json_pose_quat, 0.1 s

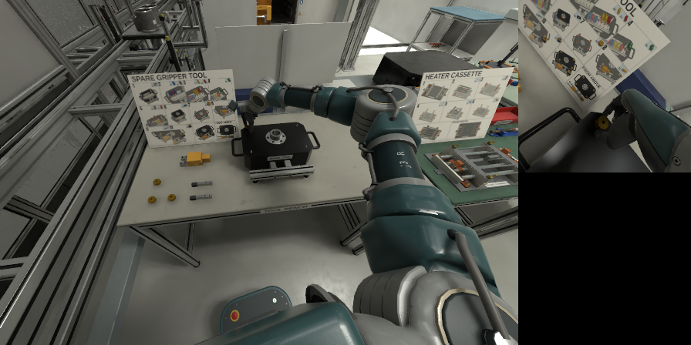R 723 -156 955, 1 1 -100, 98 19 1, 15, tips 14 26 125, 15 67 126, 6 45 69, -10 41 62, -21 40 55. Base. Head -17 52. Camera 127 -25 1422, 59 -18 -79, -29 -96 0
{"arm": {"position": [0.723, -0.156, 0.955], "rotation": [0.002, -0.636, -0.772, -0.007], "gripper": 0.015, "thumb": [0.014, 0.026, 0.125], "index": [0.015, 0.067, 0.126], "middle": [0.006, 0.045, 0.069], "ring": [-0.010, 0.041, 0.062], "little": [-0.021, 0.040, 0.055]}, "base": [0.000, 0.000, 0.000], "head": [-0.295, 0.908]}

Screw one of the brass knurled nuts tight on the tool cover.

{"arm": {"position": [0.724, -0.156, 0.955], "gripper": 0.017, "thumb": [0.006, 0.025, 0.125], "index": [0.023, 0.068, 0.126], "middle": [0.006, 0.044, 0.068], "little": [-0.022, 0.040, 0.054]}}
